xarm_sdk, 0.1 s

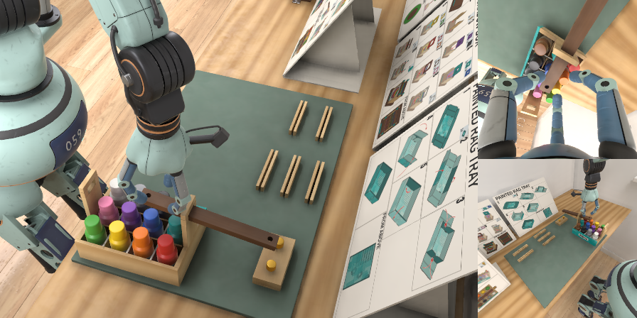R 350 -213 168, -6 0 -100, -5 -100 0, 44, tips 0 -30 147, 26 15 147, -26 15 146. Base. Camera 601 -722 821, -17 68 -72, 97 26 2
arm.set_servo_cartesian([349.5, -212.6, 168.1, 179.8, 3.7, -2.8])
arm.set_gripper_position(266)
arm.move_thumb(0.0, -30.3, 146.6)
arm.move_index(26.2, 15.3, 146.9)
arm.move_middle(-25.9, 15.0, 146.3)
base.move(0.0, 0.0, 0.0)

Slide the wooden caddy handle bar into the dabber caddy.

arm.set_servo_cartesian([343.1, -211.7, 168.0, 179.9, 3.8, -2.9])
arm.move_thumb(0.0, -30.5, 146.6)
arm.move_index(26.6, 15.4, 147.0)
arm.move_middle(-25.5, 14.9, 146.3)
base.move(-0.1, 0.1, 0.0)
